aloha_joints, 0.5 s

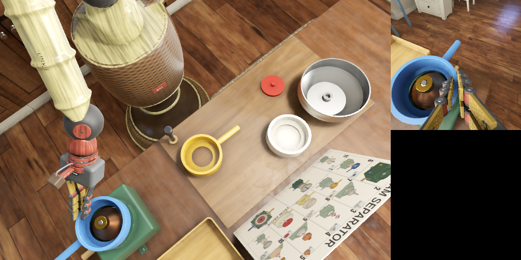R joints 27 -2 44 103 -102 22 -56, 516 -388 205, 36 -59 -72, -83 -55 3, 8. Torso joints 191. Camera 764 -96 939, -34 10 -94, 54 83 -11
[0.478, -0.031, 0.772, 1.798, -1.789, 0.390, -0.983, 0.06, 0.191]

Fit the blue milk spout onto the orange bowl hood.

[0.481, -0.042, 0.884, 1.734, -1.886, 0.397, -0.880, 0.00, 0.191]
